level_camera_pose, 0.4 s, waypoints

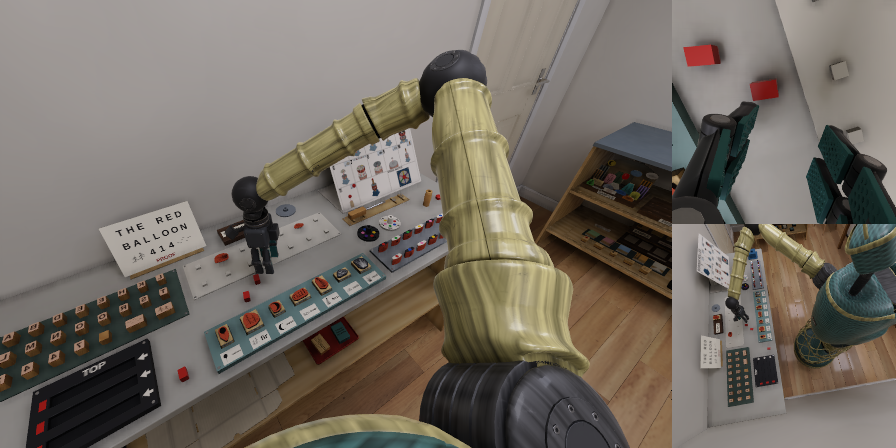R -202 624 576, 1 100 0, 4 0 100, 54. Base. Head -40 40. Camera 684, 0 64 76, 100 0 0
R450656394501600500504500600054 B500500500 E500500

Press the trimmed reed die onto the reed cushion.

R412658407501600500464500593054
